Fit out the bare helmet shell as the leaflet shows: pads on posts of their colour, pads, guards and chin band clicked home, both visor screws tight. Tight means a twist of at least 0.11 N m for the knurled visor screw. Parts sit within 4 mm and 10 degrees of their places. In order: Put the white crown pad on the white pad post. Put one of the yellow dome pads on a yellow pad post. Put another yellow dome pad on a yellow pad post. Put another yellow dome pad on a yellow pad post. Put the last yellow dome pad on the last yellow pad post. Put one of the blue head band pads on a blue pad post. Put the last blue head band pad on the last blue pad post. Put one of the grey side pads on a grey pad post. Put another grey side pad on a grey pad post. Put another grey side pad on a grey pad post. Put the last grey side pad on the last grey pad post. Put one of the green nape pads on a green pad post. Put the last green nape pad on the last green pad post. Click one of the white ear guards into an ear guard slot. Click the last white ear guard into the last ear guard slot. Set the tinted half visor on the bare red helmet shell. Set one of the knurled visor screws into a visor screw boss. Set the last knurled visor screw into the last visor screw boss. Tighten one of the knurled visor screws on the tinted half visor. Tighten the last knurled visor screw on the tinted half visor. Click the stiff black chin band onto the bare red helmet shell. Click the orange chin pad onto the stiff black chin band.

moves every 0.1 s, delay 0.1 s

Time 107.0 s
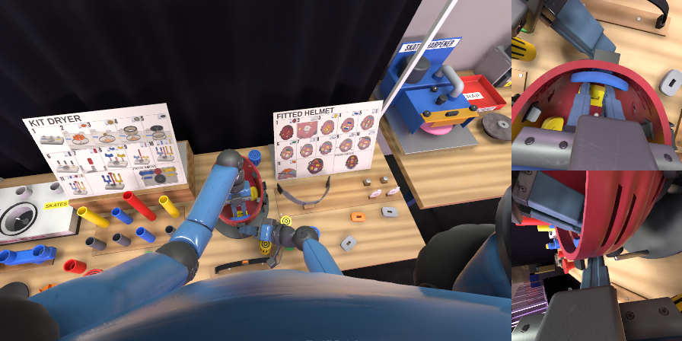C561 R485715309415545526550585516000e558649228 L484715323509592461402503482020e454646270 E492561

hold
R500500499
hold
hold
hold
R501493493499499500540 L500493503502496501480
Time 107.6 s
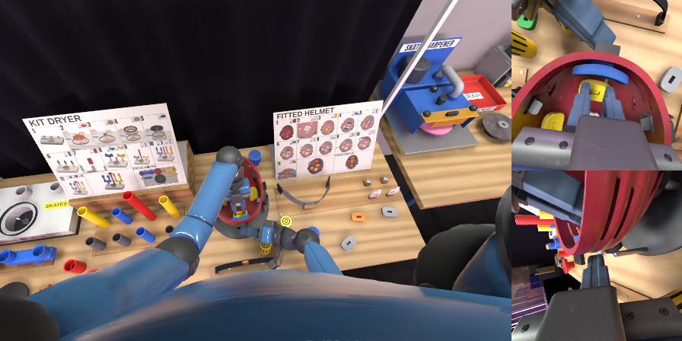C561 R486715308415545527550585516000e559649227 L484714324510591460402503482020e454645273 E492561

R504485488499496500540 L499486505505492502500
R512476494499491496540 L498486504507486504500
R522471505500488492540 L497489501509481506500
R537479519501491487540 L495490499511477507500
R549489530502496483540 L493491498512474507500
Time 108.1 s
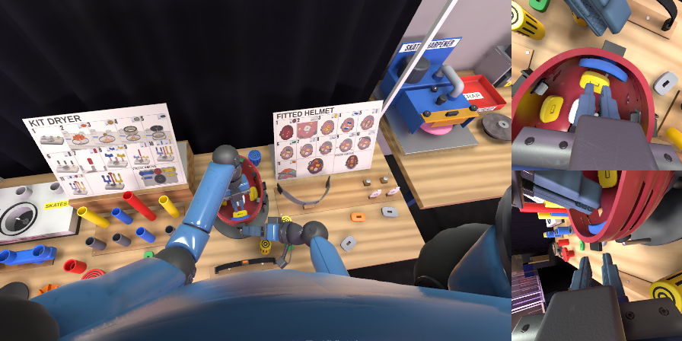C561 R491705306415550517553582521025e555648223 L483709326511595472407500463003e452648266 E492561

R554496534503499482533 L491491496512472505500
R556501534504502483500 L489491495512472504500
R557503533504504485500 L487491495512472503500
R558503531504505486500 L485491495512472502500
R560503529504505486500 L482492495512471501500
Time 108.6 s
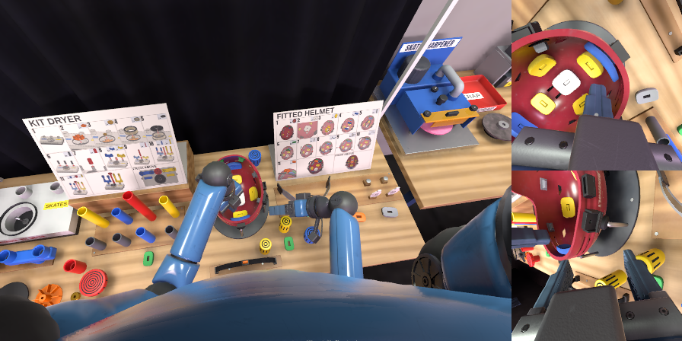C561 R520703323434572520575562525073e547651233 L478704324509600501439506421000e446652248 E492561

R560504527505505487500 L481492496512471500500
R561505525505506488500 L480493497513472498500
R562505522505506488500 L478495497513472497500
R563506519505506488500 L477497498513473496500
R564507516505506489500 L477499499514473495500
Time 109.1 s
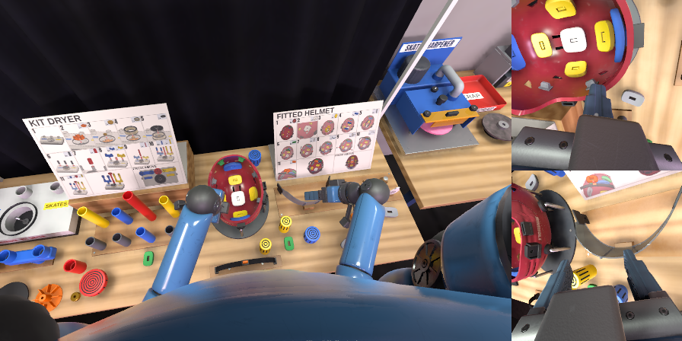C561 R553705337454583532589541522073e546652245 L467700322503596528489528405000e440652229 E492561

R564508513506506489500 L478502499513475494500
R564509511506506489500 L480505499513478493500
R564510507506505490500 L483508500511481493500
R564512503507505490500 L487512499509485493500
R564514500508506491500 L491514500507490495500
